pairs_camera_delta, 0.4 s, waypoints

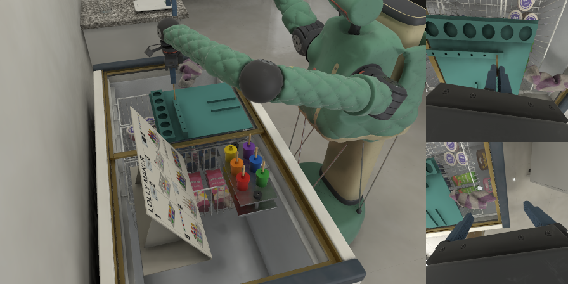R -189 -607 1615, 0 74 67, -32 -63 70, 110. L -159 -251 1432, 0 74 67, -7 -67 74, 5. Base. Camera 906, 0 -74 -67

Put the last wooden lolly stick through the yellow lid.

R: position x=+0 y=+0 z=+0 | L: position x=+0 y=-15 z=-14 rotation rx=+0.0 ry=+0.0 rz=+0.0 grip=-5 | base forward=+0 left=+0 turn_left=+0.0
